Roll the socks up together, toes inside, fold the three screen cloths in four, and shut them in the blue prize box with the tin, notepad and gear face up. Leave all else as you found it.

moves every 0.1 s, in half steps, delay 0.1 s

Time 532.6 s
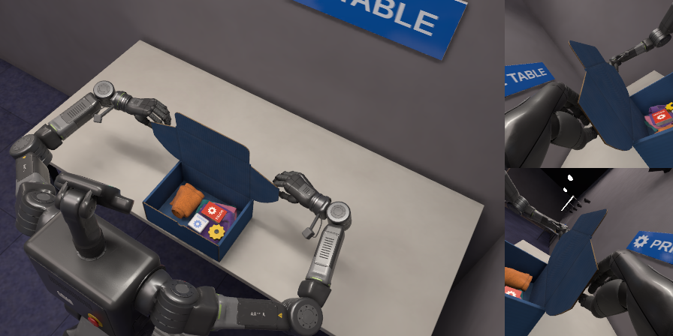C554 R534821461447570547447429547008t515535624i521559625m504558625r487559622l472560610e544816361 L438821520566570474434571526008t515465624i521442625m504442625r488441622l472439609e343816485

R525494511t500498500i500502500m500502500r500502500l500503500 L499494527499498501500t500502500i500497500m500497500r500498500l501498500
R524494510493508507500t500498500 L499494527490490504500t500502500i500498500
R524494510484518516500t500497500i500503500m500503500r500502500l500502500 L497494525480482506500t500502500i500498500m500498500r500498500l500498500
R521494510480522520500m500502500r500502500 L499494524476478507500t500502500i500498500m500498500r500498500l500498500e487490499
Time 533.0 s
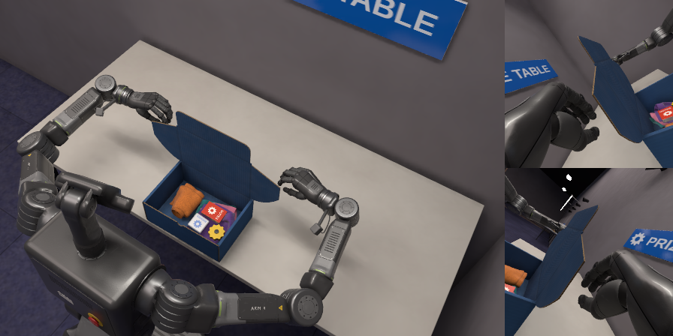C554 R539821464446570546452429551012t515533624i521561625m504560625r487561622l472564610e544815365 L438821526566570473432571520013t515467624i521439625m504439625r488439622l473437609e345815486

R523492508480524520500t500498500i500502500m500503500r500503500l500502500 L497494523473476507500t500503500i500498500m500498500r500497500l500497500
R521492510482524518500t500498500i500502500 L497492523473476507500i500498500m500498500
R524492510483524520500t500497500i500503500m500503500r500503500l501503500 L499492524473476507500t500503500i500498500m500498500r500498500l500498500
R523492508482522521500i500502500 L499490524473476507500i500498500m500498500r500498500l500498500
